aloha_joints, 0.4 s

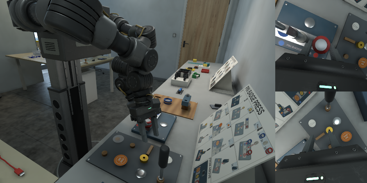R joints 90 20 -118 94 -65 -22 10, 582 -211 94, 32 -15 -93, -43 -90 0, 46. L joints 80 -20 -119 77 -74 -33 22, 507 -73 59, 51 9 -85, 17 -99 0, 55. Torso joints 813. Base. Camera 724 -625 451, -40 83 -38, 89 45 3
[1.402, -0.355, -2.074, 1.338, -1.297, -0.571, 0.381, 0.50, 1.573, 0.348, -2.067, 1.645, -1.137, -0.392, 0.171, 0.42, 0.813, 0.000, 0.000, 0.000]

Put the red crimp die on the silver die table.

[1.395, -0.355, -2.079, 1.334, -1.291, -0.577, 0.378, 0.42, 1.573, 0.348, -2.067, 1.645, -1.138, -0.392, 0.171, 0.42, 0.813, 0.000, 0.000, 0.000]
